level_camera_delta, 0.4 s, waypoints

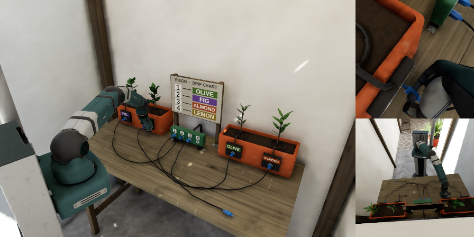R -234 792 1392, -42 71 56, 64 67 -36, 4, tips 20 33 107, 18 57 108, 6 46 62. Base. Camera 847, -1 46 89, 100 1 0

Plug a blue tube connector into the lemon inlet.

R503500505500500500497t501512493i502490494m500500500 B499500500
